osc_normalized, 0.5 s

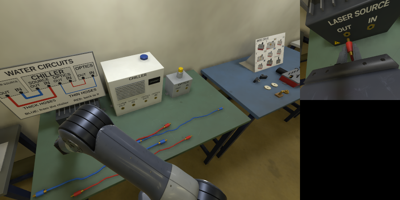R 499 514 72, 72 22 -65, 30 -95 1, 19. Base. Camera 21 147 772, 69 -8 -72, -11 -99 0

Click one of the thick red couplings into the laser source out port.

[0.100, 0.039, -0.002, 0.000, 0.000, 0.000, 1.00, 0.000, 0.000, 0.000]
